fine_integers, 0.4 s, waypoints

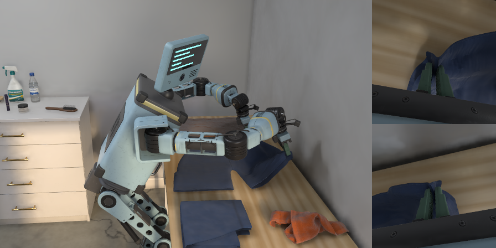R 692 -173 979, 39 -2 -92, 0 -100 2, 7. L 597 174 921, 29 0 -96, 0 -100 0, 10. Base. Camera 29 -1690 1772, 10 92 -38, 99 -11 1
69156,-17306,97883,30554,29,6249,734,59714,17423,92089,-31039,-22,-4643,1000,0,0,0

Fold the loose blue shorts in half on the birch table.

65009,-17225,102580,30565,24,6206,529,57247,17497,94939,-31028,-23,-4617,549,2,1,1
